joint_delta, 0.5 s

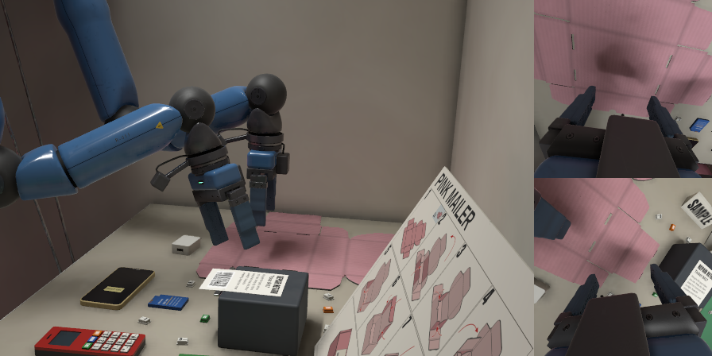R joints -27 5 109 -9 -98 -21, 488 -52 883, 33 -2 -94, 66 -71 24, 94. L joints -14 16 98 0 -113 14, 508 112 883, 0 0 -100, 0 -100 0, 94. Torso joints 689. Base. Camera 705 -1027 1233, -16 96 -24, 98 17 3

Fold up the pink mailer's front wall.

R444541460534451393500 L553506484558567285460
